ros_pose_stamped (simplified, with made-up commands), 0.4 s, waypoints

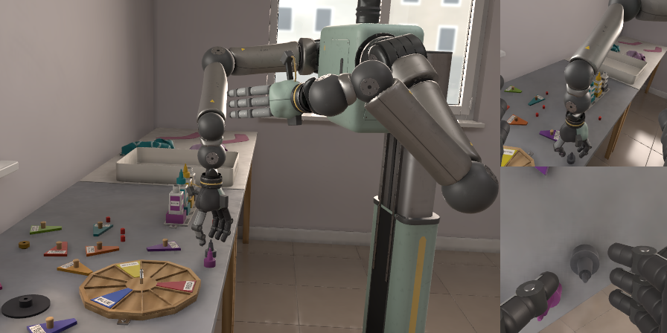R 461 -5 58, 0 0 -100, -76 -65 1, 43, tips 0 -31 144, 23 29 147, 0 30 146, -23 29 146. L 378 226 463, 33 -93 -16, -94 -34 4, 126, tips 0 76 145, 23 -74 147, 0 -74 147, -23 -74 147. Base. Camera 630 1355 585, -19 -95 -23, -98 19 4
right_pose: {position: {x: 0.4612, y: -0.0050, z: 0.0577}, orientation: {x: 0.909, y: -0.418, z: -0.001, w: 0.003}}
right_gripper: {position: 0.0433}
right_thumb: {thumb_x: 0.0000, thumb_y: -0.0308, thumb_z: 0.1445}
right_index: {index_x: 0.0230, index_y: 0.0291, index_z: 0.1466}
right_middle: {middle_x: 0.0000, middle_y: 0.0303, middle_z: 0.1463}
right_ring: {ring_x: -0.0230, ring_y: 0.0292, ring_z: 0.1463}
left_pose: {position: {x: 0.3785, y: 0.2258, z: 0.4625}, orientation: {x: 0.631, y: -0.428, z: 0.521, w: 0.384}}
left_gripper: {position: 0.1261}
left_thumb: {thumb_x: 0.0000, thumb_y: 0.0757, thumb_z: 0.1449}
left_index: {index_x: 0.0230, index_y: -0.0741, index_z: 0.1465}
left_middle: {middle_x: 0.0000, middle_y: -0.0741, middle_z: 0.1465}
left_ring: {ring_x: -0.0230, ring_y: -0.0741, ring_z: 0.1465}
base: {forward: 0.0000, left: 0.0000, turn_left: 0.000}

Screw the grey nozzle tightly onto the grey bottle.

right_pose: {position: {x: 0.4601, y: -0.0058, z: 0.0212}, orientation: {x: 0.910, y: -0.414, z: -0.001, w: -0.003}}
right_gripper: {position: 0.0430}
right_thumb: {thumb_x: 0.0000, thumb_y: -0.0307, thumb_z: 0.1445}
right_index: {index_x: 0.0230, index_y: 0.0295, index_z: 0.1466}
right_middle: {middle_x: 0.0000, middle_y: 0.0305, middle_z: 0.1464}
right_ring: {ring_x: -0.0230, ring_y: 0.0291, ring_z: 0.1463}
left_pose: {position: {x: 0.3786, y: 0.2259, z: 0.4625}, orientation: {x: 0.630, y: -0.428, z: 0.521, w: 0.384}}
base: {forward: 0.0001, left: 0.0001, turn_left: 0.000}
